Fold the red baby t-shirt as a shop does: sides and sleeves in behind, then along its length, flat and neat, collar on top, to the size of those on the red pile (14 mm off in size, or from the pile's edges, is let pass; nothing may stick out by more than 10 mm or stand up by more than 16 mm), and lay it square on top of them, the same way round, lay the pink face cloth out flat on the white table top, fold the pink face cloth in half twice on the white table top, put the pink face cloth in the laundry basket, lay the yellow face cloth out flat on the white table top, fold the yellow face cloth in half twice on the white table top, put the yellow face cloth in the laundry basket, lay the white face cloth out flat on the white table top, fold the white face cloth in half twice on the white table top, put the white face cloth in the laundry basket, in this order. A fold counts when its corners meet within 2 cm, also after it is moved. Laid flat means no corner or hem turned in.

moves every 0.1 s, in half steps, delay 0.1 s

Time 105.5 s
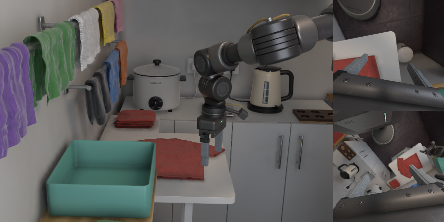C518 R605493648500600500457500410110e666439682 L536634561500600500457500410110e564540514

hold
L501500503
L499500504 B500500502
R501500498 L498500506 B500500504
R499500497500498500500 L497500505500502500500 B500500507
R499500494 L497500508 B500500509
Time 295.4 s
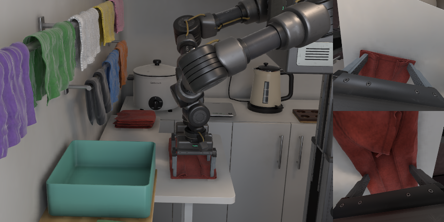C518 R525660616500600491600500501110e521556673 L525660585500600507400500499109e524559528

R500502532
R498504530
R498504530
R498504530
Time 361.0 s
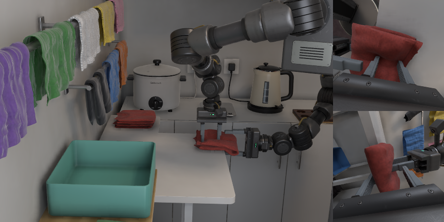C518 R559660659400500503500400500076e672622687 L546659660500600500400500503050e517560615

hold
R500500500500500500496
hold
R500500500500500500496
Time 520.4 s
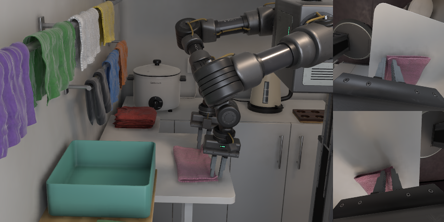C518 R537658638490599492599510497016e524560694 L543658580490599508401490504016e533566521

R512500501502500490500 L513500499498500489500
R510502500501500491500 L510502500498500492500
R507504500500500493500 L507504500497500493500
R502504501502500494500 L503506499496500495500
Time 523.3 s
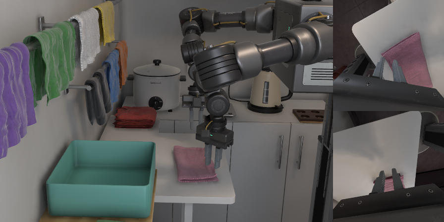C518 R531647660499597476600500497024e530553732 L539650581499600508424494565023e532557520

R486496541490500500500 L490504500502538504500
R486496541490500500500 L489502502501538503500
R485498543490500500503 L489502502499538504503
R486496541490500500500e534496553 L489502502499538504500e497494505
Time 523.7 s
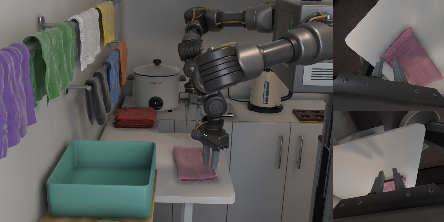C518 R528646668499595469600500497025e536553744 L537650581499600509444492582027e533558519

R486496541490500500500e533494550 L490504500501538503500e499494502
R484494540490500500500 L488504499501538503500
R485496543490502500500 L488504499502538504503
R485496543490502500500 L488502499502538504500
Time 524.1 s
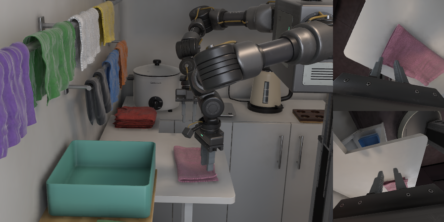C518 R525645676499593463600500497028e543553754 L535651581500600510467491594030e532557519

R487498540490500500503 L490502500502536504500
R492498526 L494502501501524503500
R496498512 L497502501
L500500500
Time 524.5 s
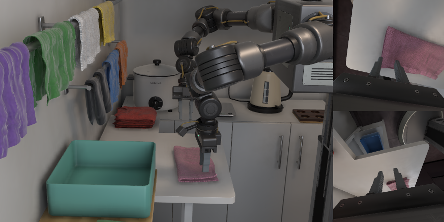C518 R523645683498590457600500497031e549553761 L533652581500599511490489599033e533557518

hold
hold
hold
hold
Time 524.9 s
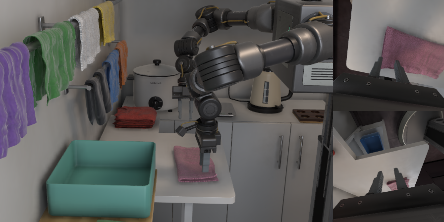C518 R523644683498590457600500497031e550553762 L533652581500599511490489599033e533557518

L499508504496498499500
L498516506493498500503
L498522506490498500500
L498522506490498500500
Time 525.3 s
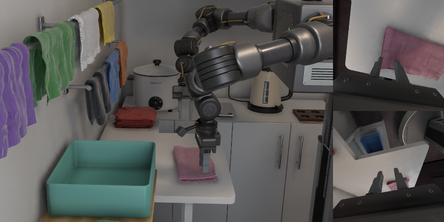C518 R523644683498591458600500497031e550553762 L532653582500600508489492599033e531558521

L499520504493498500500
L499516502
L501512498
L501512498
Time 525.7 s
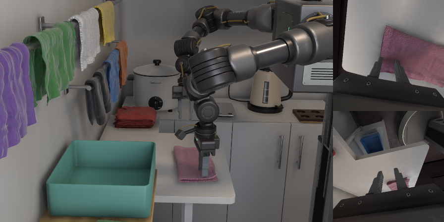C518 R523644684498590457600500497031e550553762 L532657583500600503488497599036e529560526

hold
hold
hold
hold
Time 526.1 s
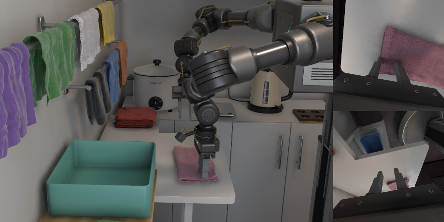C518 R523644683498591458600500497031e550553762 L532659582500600504488496599036e529562526

hold
L500502500
L500504500
L500506500
L500506500
